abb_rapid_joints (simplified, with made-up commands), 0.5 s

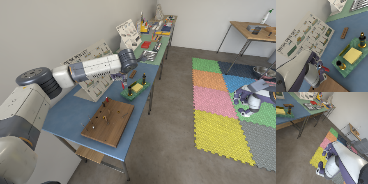R joints 135 76 -125 130 74 -68 56, 470 -300 1012, 0 0 -100, 100 0 0, 11, tips 18 28 107, 18 66 108, 6 43 74, -10 40 66, -21 39 59. L joints 82 36 -81 95 48 -104 100, 617 215 931, -1 0 -100, -67 -74 1, 2, tips 17 -34 106, 18 -57 108, 7 -45 62, -10 -42 56, -22 -41 51. Torso joints 636. Head 12 44. Camera 131 17 1352, 71 15 -69, 21 -98 0
T_ROB_R: MoveAbsJ [134.8,76.1,-124.6,129.7,73.7,-68.0,56.0], v10, fine, tool0;
T_ROB_R: g_MoveTo 11.3;
T_ROB_R: Set_thumb [17.6,28.3,106.5];
T_ROB_R: Set_index [17.6,65.9,108.0];
T_ROB_R: Set_middle [6.1,43.4,73.9];
T_ROB_R: Set_ring [-9.7,40.5,65.8];
T_ROB_R: Set_little [-21.2,38.9,59.4];
T_ROB_L: MoveAbsJ [82.3,35.8,-81.1,95.1,48.2,-104.3,100.1], v10, fine, tool0;
T_ROB_L: g_MoveTo 1.9;
T_ROB_L: Set_thumb [17.4,-34.1,106.2];
T_ROB_L: Set_index [18.4,-56.7,108.0];
T_ROB_L: Set_middle [6.6,-45.1,62.3];
T_ROB_L: Set_ring [-9.8,-42.1,56.2];
T_ROB_L: Set_little [-21.6,-41.4,51.1];
Set_torso [636.4];
Set_head [11.9,43.7];

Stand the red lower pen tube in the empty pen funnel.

T_ROB_R: MoveAbsJ [134.8,76.1,-124.6,129.7,73.8,-67.9,56.0], v10, fine, tool0;
T_ROB_R: g_MoveTo 11.8;
T_ROB_R: Set_thumb [17.7,28.3,106.6];
T_ROB_R: Set_index [17.5,66.0,108.0];
T_ROB_R: Set_middle [6.1,43.5,74.1];
T_ROB_R: Set_ring [-9.7,40.5,65.6];
T_ROB_R: Set_little [-20.7,39.1,58.9];
T_ROB_L: MoveAbsJ [83.2,29.5,-81.0,85.7,46.8,-99.3,93.4], v150, fine, tool0;
T_ROB_L: g_MoveTo 0.0;
T_ROB_L: Set_thumb [17.8,-39.4,103.9];
T_ROB_L: Set_index [19.5,-51.8,105.1];
T_ROB_L: Set_middle [6.6,-45.1,62.2];
T_ROB_L: Set_ring [-10.0,-41.6,56.7];
T_ROB_L: Set_little [-21.3,-41.4,51.1];
Set_head [12.0,43.7];
